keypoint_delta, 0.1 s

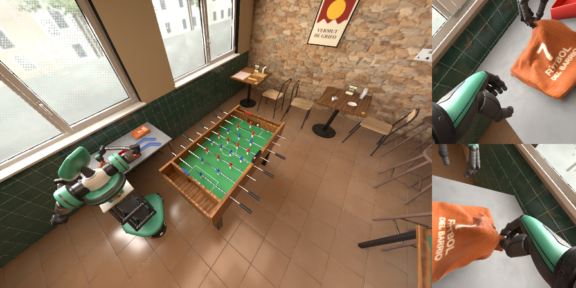R -1407 1311 978, -7 100 0, -99 -7 -10, 0, tips 15 47 121, 23 61 127, 2 58 126, -12 50 122, -28 52 109. L -1524 1317 734, 0 100 1, 42 1 -91, 41, tips 15 -19 124, 21 -75 125, 4 -75 125, -13 -75 122, -27 -77 109. Base. Camera 1436, -4 74 67, 100 6 0

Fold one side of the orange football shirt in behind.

R499500500501501500501501500t506529482i497473488m502487494r500500500l500501500 L500500500497500505501500496i500500500m500500499l500500500 B500500500
